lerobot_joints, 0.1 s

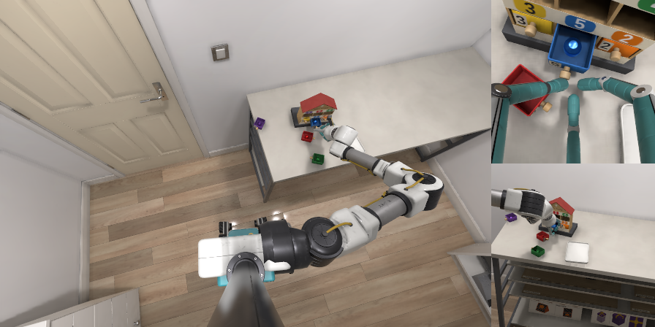R joints 73 75 -112 99 41 -26 161, 615 -497 66, 57 1 -82, -18 -97 -14, 13, tips 0 -13 200, 11 6 199, -11 7 199. Torso joints 505. Base. Camera 31 -18 1154, 36 -3 -93, -9 -100 -1
{"j1.pos": 73.0, "j2.pos": 75.0, "j3.pos": -111.7, "j4.pos": 98.6, "j5.pos": 40.9, "j6.pos": -26.2, "j7.pos": 160.7, "grip.pos": 7, "thumb_x.pos": 0.0, "thumb_y.pos": -13.4, "thumb_z.pos": 199.9, "index_x.pos": 11.0, "index_y.pos": 6.5, "index_z.pos": 199.4, "middle_x.pos": -10.5, "middle_y.pos": 6.8, "middle_z.pos": 199.3, "t1.pos": 504.8, "forward.pos": 0.0, "left.pos": 0.0, "turn_left.pos": 0.0}

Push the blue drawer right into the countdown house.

{"j1.pos": 75.9, "j2.pos": 72.2, "j3.pos": -114.5, "j4.pos": 95.4, "j5.pos": 43.7, "j6.pos": -25.2, "j7.pos": 159.8, "grip.pos": 8, "thumb_x.pos": 0.0, "thumb_y.pos": -12.7, "thumb_z.pos": 199.9, "index_x.pos": 11.5, "index_y.pos": 6.1, "index_z.pos": 199.4, "middle_x.pos": -10.2, "middle_y.pos": 7.6, "middle_z.pos": 199.3, "t1.pos": 504.5, "forward.pos": 0.1, "left.pos": -0.1, "turn_left.pos": 0.0}
